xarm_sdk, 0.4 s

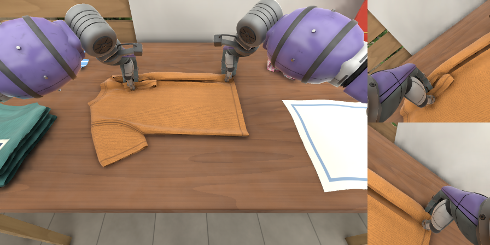R 712 -143 18, 0 0 -100, 100 0 0, 20, tips 15 28 124, 21 64 125, 4 64 125, -13 59 121. L 664 160 20, 0 0 -100, -100 0 0, 14, tips 15 -33 125, 21 -62 125, 4 -62 125, -13 -61 122. Base. Head 0 49. Camera 209 0 349, 66 0 -75, 0 -100 0
right.set_servo_cartesian([711.6, -143.4, 17.7, 179.8, -0.2, 89.9])
right.set_gripper_position(181)
right.move_thumb(15.3, 28.4, 123.7)
right.move_index(20.9, 64.1, 125.5)
right.move_middle(4.4, 63.6, 124.7)
right.move_ring(-12.8, 58.5, 121.3)
left.set_servo_cartesian([663.5, 159.9, 20.0, -179.9, -0.1, -90.0])
left.set_gripper_position(124)
left.move_thumb(15.2, -33.1, 124.6)
left.move_index(20.9, -61.9, 125.3)
left.move_middle(3.5, -62.4, 125.0)
left.move_ring(-12.6, -61.1, 121.7)
base.move(0.0, 0.0, 0.0)
head.move(-0.1, 48.8)

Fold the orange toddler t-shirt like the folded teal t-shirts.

right.set_servo_cartesian([711.7, -143.4, 17.6, 179.7, -0.2, 89.8])
right.set_gripper_position(179)
right.move_thumb(15.4, 28.3, 123.7)
right.move_index(20.9, 64.0, 125.5)
right.move_middle(4.4, 64.3, 124.8)
right.move_ring(-12.8, 58.4, 121.4)
left.set_servo_cartesian([663.5, 159.9, 19.7, -179.9, -0.1, -90.0])
left.set_gripper_position(0)
left.move_thumb(15.3, -40.9, 124.7)
left.move_index(20.9, -54.3, 125.5)
left.move_middle(3.5, -54.9, 125.0)
left.move_ring(-12.6, -53.1, 121.7)
base.move(0.1, 0.0, 0.0)
